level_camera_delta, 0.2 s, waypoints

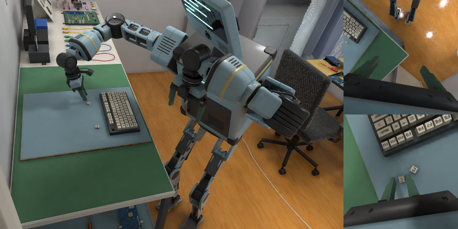R -307 889 1163, 34 94 7, 19 1 -98, 27. L 139 601 773, 0 100 0, 77 0 -64, 110. Base. Camera 925, 10 63 77, 99 -16 0

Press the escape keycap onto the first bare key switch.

R501506499500500500500 L500500500 B500500500
